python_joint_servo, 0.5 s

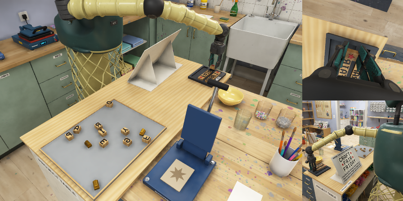R joints 98 -20 54 52 122 66 -28, 781 365 66, 0 -1 -100, 100 0 0, 33. Torso joints 755. Base. Camera 1296 -905 770, -51 60 -62, 76 65 0
arm.servo_j([1.710, -0.355, 0.936, 0.899, 2.137, 1.156, -0.485])
arm.gripper.move(0.033)
torso.move(0.755)
base.move(0.000, 0.000, 0.000)

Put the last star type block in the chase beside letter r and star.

arm.servo_j([1.702, -0.357, 0.937, 0.894, 2.129, 1.155, -0.484])
arm.gripper.move(0.024)
